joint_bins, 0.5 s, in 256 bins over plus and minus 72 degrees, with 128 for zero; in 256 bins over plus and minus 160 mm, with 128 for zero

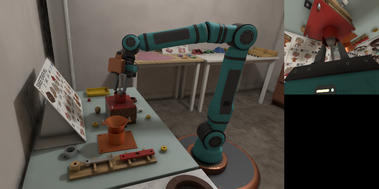R joints 25 -9 110 29 66 -71, 603 -149 158, 40 30 -87, -60 80 -1, 38. Base. Camera 957 650 506, -47 -79 -39, -87 50 4

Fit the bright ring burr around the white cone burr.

130 127 126 128 132 128 88 128 128 128
